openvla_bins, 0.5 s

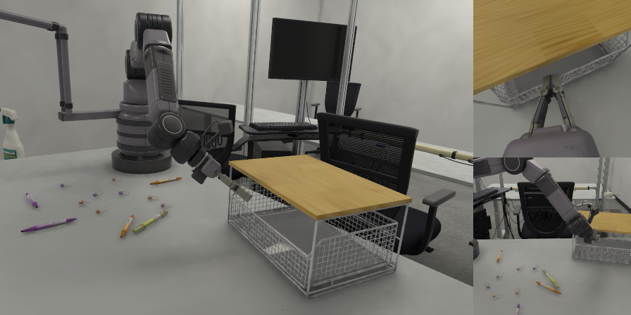R 14 75 735, 76 63 19, 20 6 -98, 0. Camera 1128, 6 -96 -26

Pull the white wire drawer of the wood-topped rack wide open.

135 133 130 128 126 127 0
